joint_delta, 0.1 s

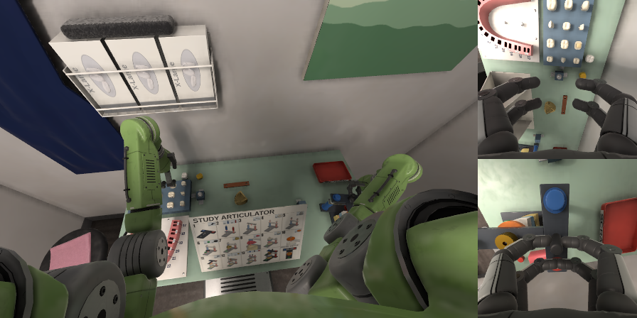R joints 55 -15 74 38 44 -120 -4, 329 -539 952, 3 3 -100, 98 -17 2, 11, tips 21 -14 130, 18 12 130, -18 5 128, -18 -5 128. L joints 3 -28 91 50 119 149 -62, 463 220 1065, 0 0 -100, 100 4 0, 49, tips 18 32 130, 18 -32 131, -18 -32 130, -18 32 131. Torso joints 835. Base. Head -7 56. Camera 102 -8 1670, 56 -7 -83, -12 -99 0

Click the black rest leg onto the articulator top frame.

R498496510498503491509489t498526482i500465472m500473477r500527476 L500500502499499501499500i500500500m500500500r500500500 B500500500
